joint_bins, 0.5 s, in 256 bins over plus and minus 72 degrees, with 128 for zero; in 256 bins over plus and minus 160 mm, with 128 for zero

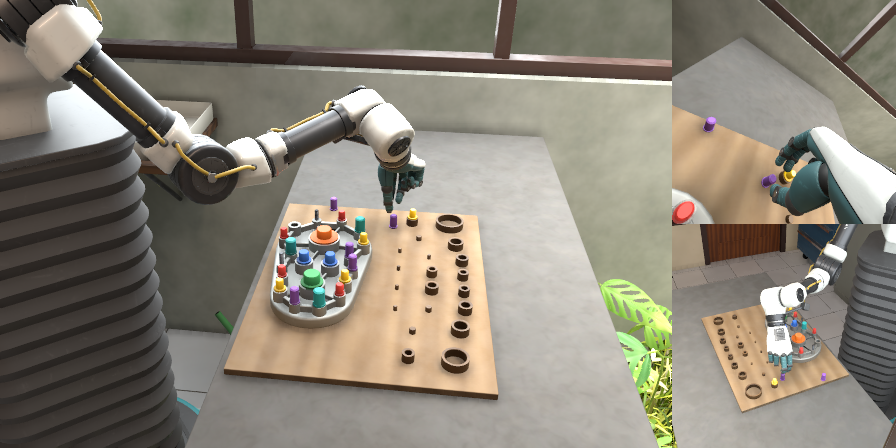R joints 31 10 74 34 -74 -40, 589 -237 74, 3 4 -100, 80 59 5, 23, tips 14 28 125, 24 66 125, 7 66 125, -10 40 66, -22 39 59. Torso joints 418. Base. Camera -125 -1140 687, 47 73 -50, 84 -54 0

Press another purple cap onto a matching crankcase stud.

130 128 122 129 131 125 62 128 128 128 128 128 128 128 128 128 128 128 128 128 128 128 128 128 128 128
